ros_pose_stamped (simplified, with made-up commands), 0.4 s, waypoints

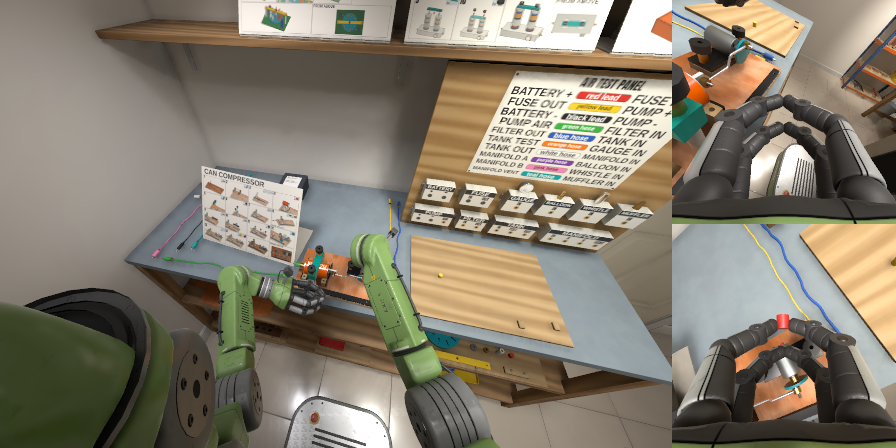R 576 -14 129, 57 -11 -81, -47 -86 -22, 8, tips 18 -13 146, 18 12 146, -18 6 146, -18 -4 147. L 398 140 78, 14 -91 -38, -92 -26 30, 0, tips 18 5 146, 18 -8 146, -18 -7 146, -18 6 146. Base. Camera 110 19 773, 65 15 -74, 23 -97 0
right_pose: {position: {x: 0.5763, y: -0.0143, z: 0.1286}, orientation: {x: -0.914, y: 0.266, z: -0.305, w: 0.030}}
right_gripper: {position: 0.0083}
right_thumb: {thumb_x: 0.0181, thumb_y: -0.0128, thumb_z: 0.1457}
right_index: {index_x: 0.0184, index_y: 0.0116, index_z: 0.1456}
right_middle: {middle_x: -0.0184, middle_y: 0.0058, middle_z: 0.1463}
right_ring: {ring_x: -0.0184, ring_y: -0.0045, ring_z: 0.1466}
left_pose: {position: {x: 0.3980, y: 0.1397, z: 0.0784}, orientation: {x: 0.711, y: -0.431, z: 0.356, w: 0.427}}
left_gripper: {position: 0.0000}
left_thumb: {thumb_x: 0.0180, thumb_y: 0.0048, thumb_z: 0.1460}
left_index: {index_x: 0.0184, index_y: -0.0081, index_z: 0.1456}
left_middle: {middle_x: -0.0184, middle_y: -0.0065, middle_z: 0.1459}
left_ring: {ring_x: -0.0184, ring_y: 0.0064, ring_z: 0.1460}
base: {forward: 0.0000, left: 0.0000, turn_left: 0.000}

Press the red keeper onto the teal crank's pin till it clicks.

right_pose: {position: {x: 0.4750, y: 0.0258, z: 0.1138}, orientation: {x: -0.955, y: 0.078, z: -0.286, w: 0.003}}
right_gripper: {position: 0.0000}
right_thumb: {thumb_x: 0.0181, thumb_y: -0.0016, thumb_z: 0.1405}
right_index: {index_x: 0.0184, index_y: -0.0059, index_z: 0.1368}
right_middle: {middle_x: -0.0184, middle_y: -0.0143, middle_z: 0.1354}
right_ring: {ring_x: -0.0184, ring_y: 0.0156, ring_z: 0.1351}
left_pose: {position: {x: 0.3980, y: 0.1395, z: 0.0784}, orientation: {x: 0.711, y: -0.431, z: 0.355, w: 0.426}}
left_thumb: {thumb_x: 0.0180, thumb_y: 0.0025, thumb_z: 0.1446}
left_index: {index_x: 0.0184, index_y: -0.0052, index_z: 0.1445}
left_middle: {middle_x: -0.0184, middle_y: -0.0029, middle_z: 0.1442}
left_ring: {ring_x: -0.0184, ring_y: 0.0029, ring_z: 0.1442}
base: {forward: 0.0001, left: 0.0001, turn_left: 0.000}
